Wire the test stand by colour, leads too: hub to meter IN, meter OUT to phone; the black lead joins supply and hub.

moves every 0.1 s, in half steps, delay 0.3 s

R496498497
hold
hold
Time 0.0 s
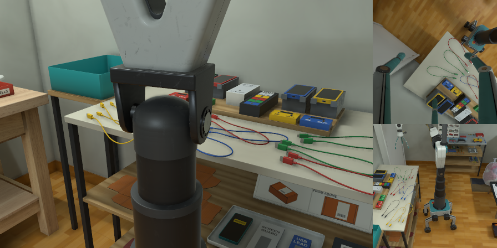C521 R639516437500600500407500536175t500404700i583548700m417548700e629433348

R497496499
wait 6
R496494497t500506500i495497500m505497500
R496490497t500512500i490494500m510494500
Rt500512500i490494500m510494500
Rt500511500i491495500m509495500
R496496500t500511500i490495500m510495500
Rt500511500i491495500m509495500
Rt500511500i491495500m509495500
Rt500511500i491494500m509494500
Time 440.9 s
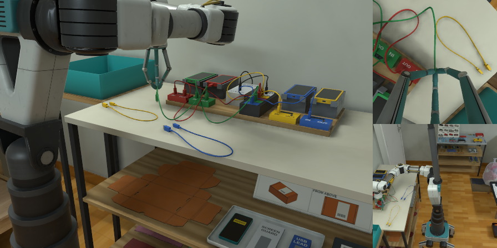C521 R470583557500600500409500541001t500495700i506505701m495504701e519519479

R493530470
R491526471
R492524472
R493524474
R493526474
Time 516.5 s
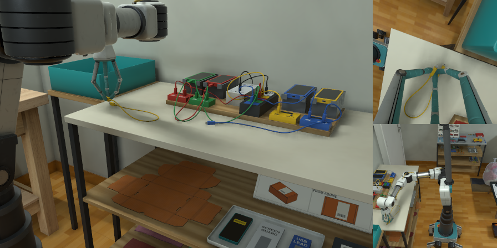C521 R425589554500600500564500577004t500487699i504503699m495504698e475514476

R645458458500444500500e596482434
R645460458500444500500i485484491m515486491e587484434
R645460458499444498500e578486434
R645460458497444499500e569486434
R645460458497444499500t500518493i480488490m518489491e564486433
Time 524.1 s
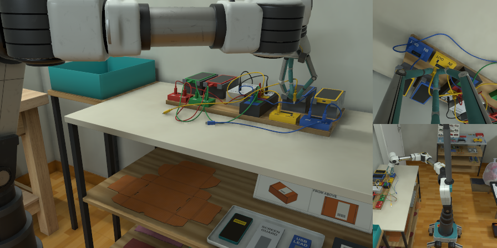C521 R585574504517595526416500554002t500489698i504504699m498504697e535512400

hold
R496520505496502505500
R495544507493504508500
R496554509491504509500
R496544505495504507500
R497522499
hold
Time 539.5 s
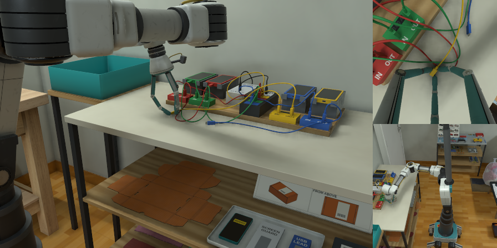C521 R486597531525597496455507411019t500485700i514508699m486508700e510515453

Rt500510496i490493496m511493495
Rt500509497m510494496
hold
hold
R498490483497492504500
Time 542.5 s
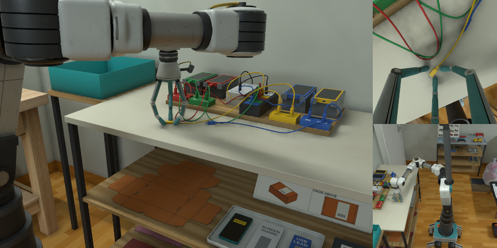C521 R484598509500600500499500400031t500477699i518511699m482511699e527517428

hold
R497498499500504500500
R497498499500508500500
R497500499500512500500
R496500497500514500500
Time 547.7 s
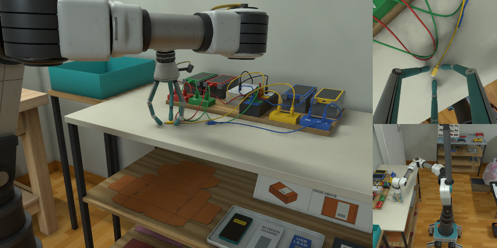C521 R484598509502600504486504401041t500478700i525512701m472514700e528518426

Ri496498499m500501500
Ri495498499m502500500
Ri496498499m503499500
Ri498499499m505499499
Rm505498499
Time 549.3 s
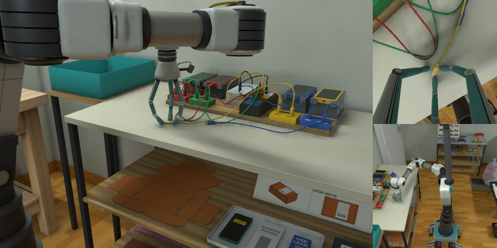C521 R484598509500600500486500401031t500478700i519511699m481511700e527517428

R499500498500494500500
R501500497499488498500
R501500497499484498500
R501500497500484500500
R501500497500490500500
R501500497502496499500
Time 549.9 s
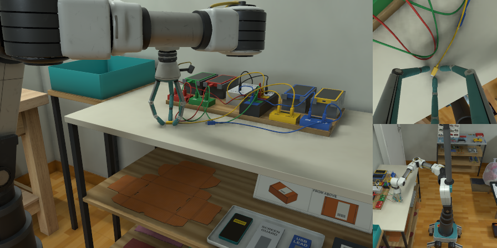C521 R484598509500600500490500400031t500478700i519511699m481511699e527517428

R498504496509498495500
R496508493516498492500
R496510493516500492500
Rt500503500i498499500m502500501
R499510498504500498500t500505500i496498500m503499501
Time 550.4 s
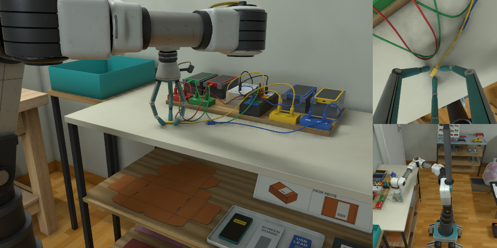C521 R484598508501600501496501400031t500478700i519511699m481511699e527517427

R500510500t500505500
Rt500505500i496498500
Rt500505500i496498500
Rt500505500
Rt500501500i499500500m499501501
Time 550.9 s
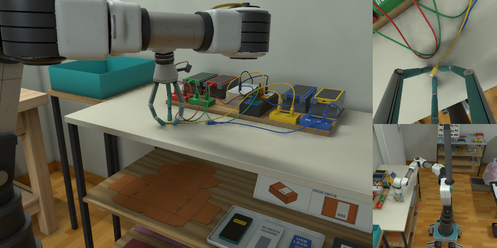C521 R484598508504600508497508400025t500484700i516509699m482510698e528518424

Rt500505498i493496498m507497499
Rt500511496i486492495m514493496
Rt500514494i481489492m519490494
Rt500514494i485490494m515491495
Rt500515494i490489496m513490496
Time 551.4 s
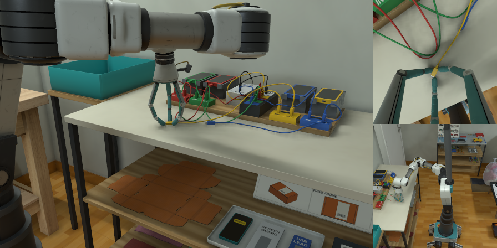C521 R484598508504600508497508400021t500487700i515509699m482510698e528518424

Ri493488497
hold
hold
R500504500t500514495i494487496m512489496
R500502500t500511496i495491497m509492497
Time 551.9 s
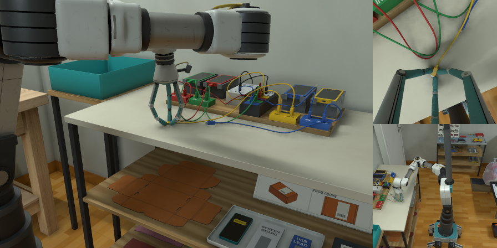C521 R484599508504600508497508400013t500489698i507508697m487509697e528518424

Rt500504499i498497499m503497499
Rt500499500i500501500m500501500
Ri501501500m499501500
Rt500499499i502501500m498501500
Rt500499499i503501500
Rt500499500m497502501
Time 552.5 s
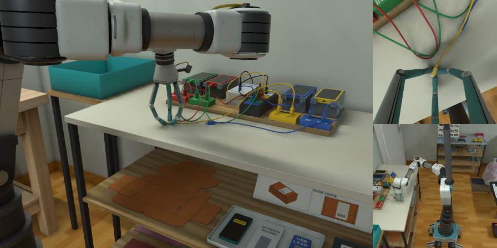C521 R484599508504600508497508400015t500486699i507508697m486509697e528518424

Rt500499500i503501501
Ri503501501
R499500498498498501500m496502501
R500500500496494502500i504502501
R498498501494492501500m496503502
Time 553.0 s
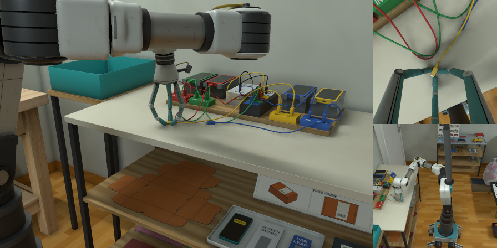C521 R484599508504600508497508400017t500485698i509509697m485509696e528518424

R498498501494492501500
R498498501494492501500i502501501m497503502
R498498501494492501500
R498498501495490503500i499499500
R498496501495490503500i498499500
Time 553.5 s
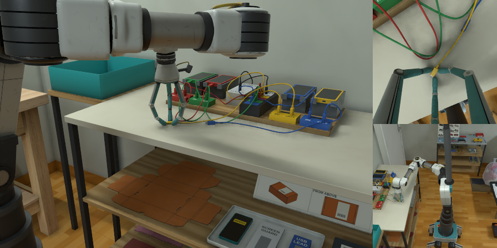C521 R485599508503600505502505400022t500484698i512511697m483510697e528517425

R500496500496490502500
R498496501496492500500m499501500
Rm502499499
R498496501498498501500m503498499
Rm504498499
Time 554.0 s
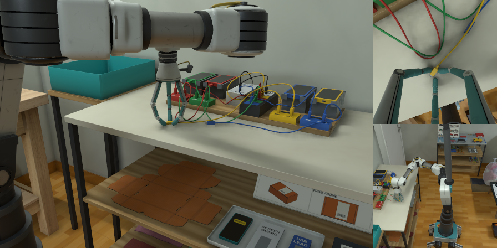C521 R485598508501600501509501400023t500484698i511510698m481512698e527517427

Rm504498499
R497498499m504497499
Rm503498500
hold
hold
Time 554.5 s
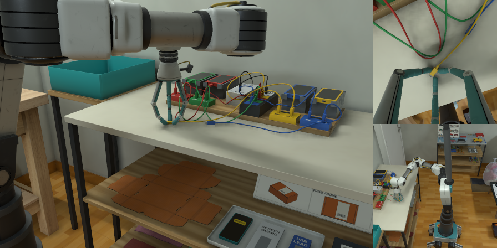C521 R485598508500600500510500401020t500484698i511510698m485510697e527517427

R499500498
R500500500
hold
hold
hold
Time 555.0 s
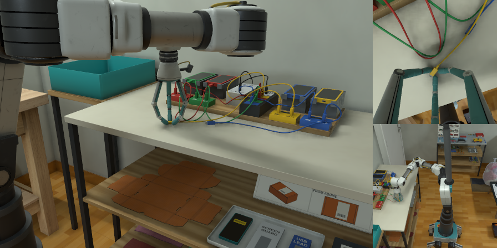C521 R485598508500600500510500401017t500484698i511510698m488508697e527517427

Rt500502502i501497502m499500503
hold
Rt500503501i499496501m500499502
Rt500498500i496496500m503497500
Rm504497500
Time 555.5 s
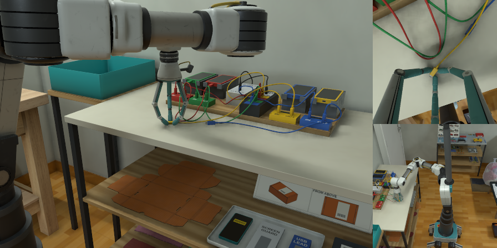C521 R485598509500600500510500401018t500485700i512509700m487509699e527517427

Rt500504499i498497499m502498499
Rt500510497i493495497m506496497
Rt500511497i492494496m507496496
Rm506495497
Ri496494498m503495499
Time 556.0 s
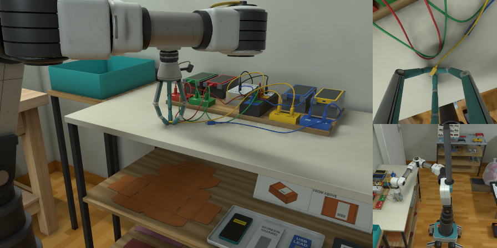C521 R485598508500600500510500401014t500484700i510507700m490507699e527517427

Ri498494498
hold
hold
R498500496502500499500
R498502496506500499500i498493499m501494499
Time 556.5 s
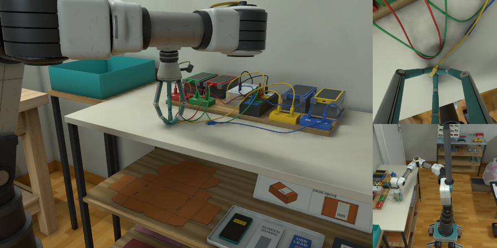C521 R485598508500600500510500401009t500485699i506507698m493506698e527517427

R498502496509500500500
R498502496510500502500
R498504496508500503500
R498504496507500501500
Ri499493499m501495499
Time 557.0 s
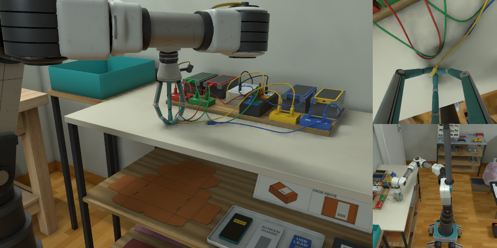C521 R485598508500600504510504401009t500485699i506506698m493506698e528517425

R497504499504500500500
hold
hold
R498504501500500500500t500510497i500493499m500495499
hold
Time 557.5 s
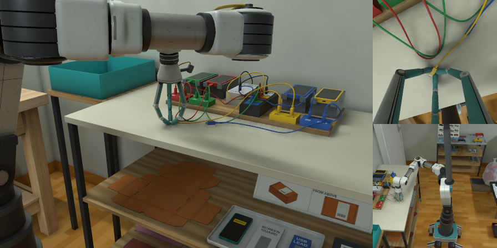C521 R485598508499600508510508401009t500485700i506506698m493506698e529518422

hold
Rt500514495i499492499m502494499
Rt500518493i493488496m508490496
Rt500520493i491486495m510488495
Rt500518493
R496502500
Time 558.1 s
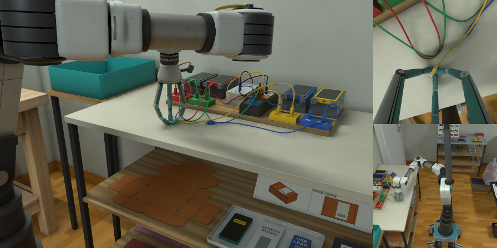C521 R485599508499600508510508401009t500485699i506506698m492506698e529518422

Ri492486495
hold
hold
R497476499
R497452499i493486496m508488496
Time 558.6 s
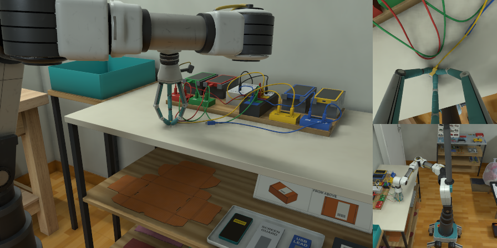C521 R485599508499600508510508401008t500486699i505506697m494505697e529518422

R498436501
R497440499e502468499
R498460501
hold
Rt500519493i494485495m507488495
hold
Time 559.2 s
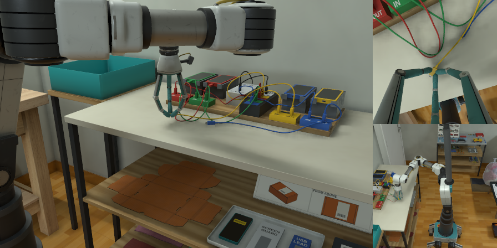C521 R485589508499600509510509401007t500485699i505505698m494505698e530513422

hold
Rm506488496 B502497500
B508489500
B516477500
B523465500
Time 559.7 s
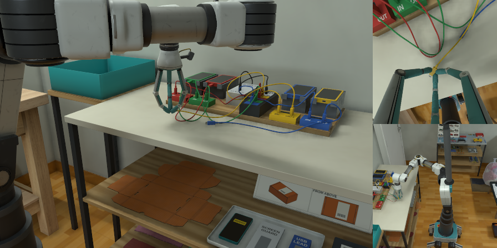C521 R485588508499600509510509401007t500485699i505505698m494505697e530512422

B529456501
B532452501
R503498496i495485495m505488496 B533453500
B531456500
B527463500
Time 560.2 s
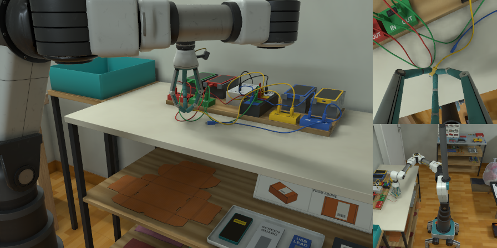C521 R505588509500600508510508401007t500485699i505505698m494505698e554513421

B520472500
B513482500
hold
hold
hold
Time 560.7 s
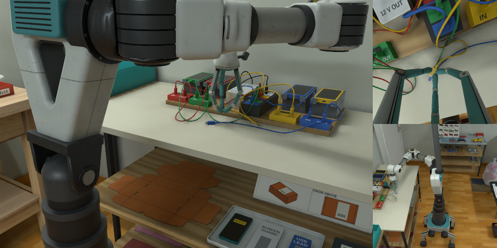C521 R532588510499600509510509401007t500485699i505505698m494505698e576512424

hold
hold
hold
hold
hold
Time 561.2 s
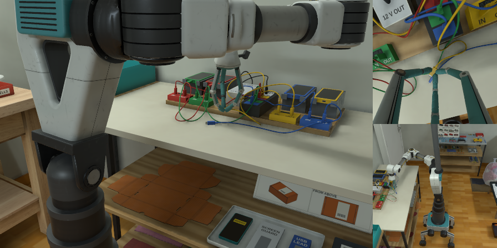C521 R531588511500600508510508401007t500485699i505505698m494505698e576512424

hold
hold
R498468501498520501500
R501440502497542504500
R504424507497566504500
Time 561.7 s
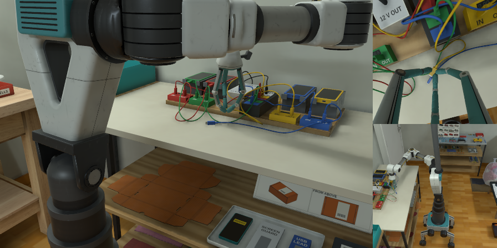C521 R532588510499600509510509401007t500485699i505505698m494505698e576512423

R505426509496582505500
R506432511496590505500e494466510
R506436512496592505500e495464507
R509442513496592505500e492464511
R511448517496592505500
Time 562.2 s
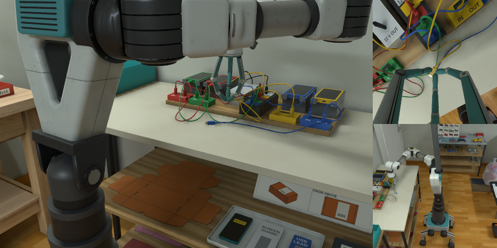C521 R533577511500600507476507403007t500485699i505505698m494505698e576508425

R517458523496592505500
R521470527496592502500
R529482534496592502500
R533492537496592502500e487492523
R532510535496592502500e487496523
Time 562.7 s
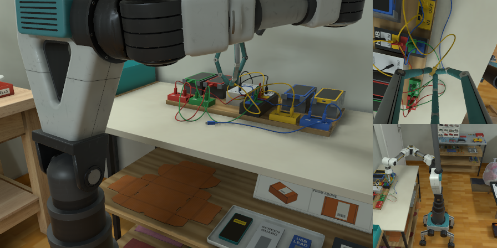C521 R536565515499600504415502447007t500485699i505505698m494505698e573500429

R526530532498592501500
R518556522497588499500
R512572514497580499500
R505572506499566498500
R501562502500550500500
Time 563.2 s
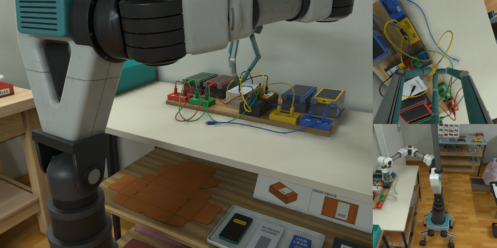C521 R543566521500600501400499508007t500485699i506505698m494505698e571499433

R497538499502530499500
hold
hold
R497498499500500500500
hold
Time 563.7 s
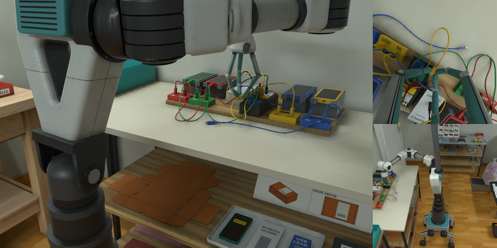C521 R545580523500600500416500554007t500485699i506505698m494505698e571506435

hold
hold
R497506499
R498516501498500501500
R498522501
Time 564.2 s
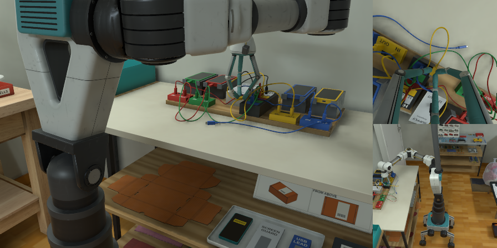C521 R545581523500600500416500554007t500485699i506505698m494505698e571506435

R498518501e498504505
Rt500517495i486490493m513491494
hold
hold
hold
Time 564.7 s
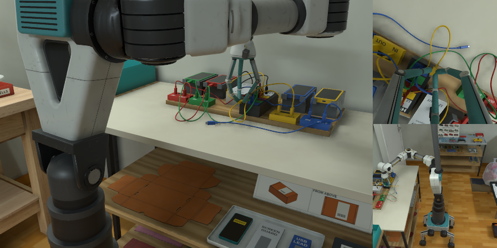C521 R545584524500600500416500554007t500485699i505505698m494505698e570508435

Rt500514496i491491496m509492496
R496504500499498498500t500512497i493492497m506494497
R494504501495498491500t500511497i495493497m504495497
R490506503489500483500t500510497i496494497m503495498
R488508504485500476500t500509498i497494498
R488508504484500474500t500508498m502495499
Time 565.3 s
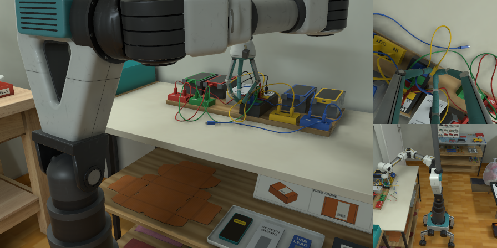C521 R545584523501600499416501554008t500486699i505507698m494506698e570507436

R492508502490500481500i498495499m502496499
Rt500508498
Rm501497499
hold
Rt500508498m501497500
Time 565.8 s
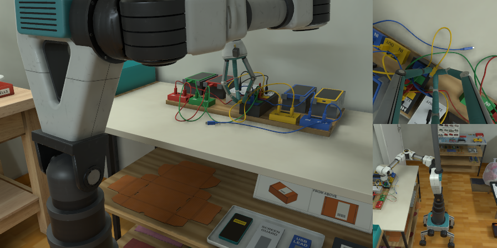C521 R545585524516598490417519553008t500485699i505506698m494506697e564505445

hold
Ri499496499
Rt500509497i497494498m503495498
R497502499t500514495i490491495m510492495
R497498499t500519493i486488493m514489493
hold
Rt500518494
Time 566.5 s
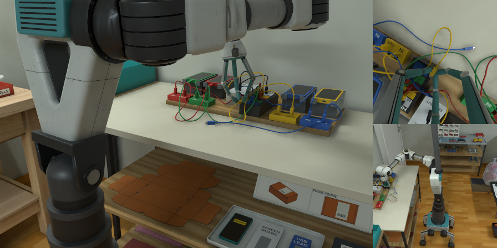C521 R545585524516598490417519553008t500485699i505506697m494506697e564505445

R497500499
R497502499
hold
R497498499
R497476499
R499446498
R503408496501500502500
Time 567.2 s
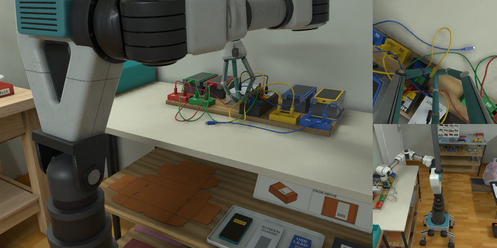C521 R545585524516598490417519553007t500486699i504506697m495506697e564505445

R514390493e503446485
R555402480503500505500
R597430465504500507500
R631464452505500509500
R644488447506500511500e550510415
